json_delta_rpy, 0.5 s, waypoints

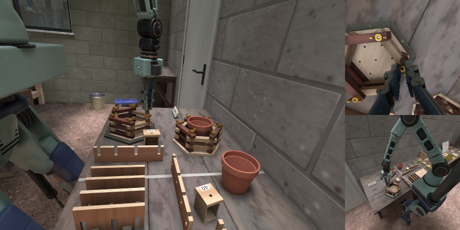R 342 263 99, 0 1 -100, 76 65 0, 11. Base. Camera 330 -398 334, 16 91 -38, 99 -14 8

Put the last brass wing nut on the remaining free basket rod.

{"arm": {"position": {"x": -0.5, "y": 0.8, "z": -1.1}, "rotation": {"roll": -0.2, "pitch": 0.1, "yaw": -60.5}, "grip": 0.05}, "base": {"forward": -0.1, "left": -0.2, "turn_left": 0.0}}
